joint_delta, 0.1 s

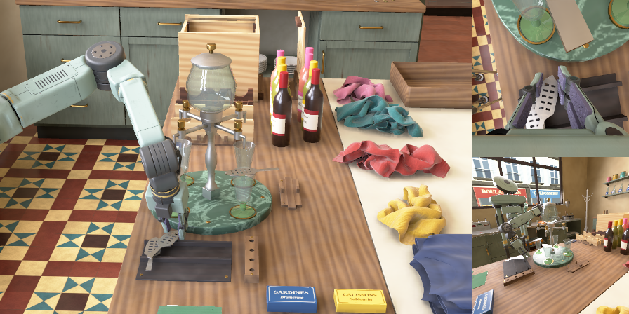R joints -41 108 102 114 90 94 -150, 684 -9 37, 7 42 -91, 98 -18 0, 27. Torso joints 619. Base. Camera 832 -1401 858, 0 91 -42, 100 1 2

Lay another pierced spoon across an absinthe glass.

R503505493491490507500497
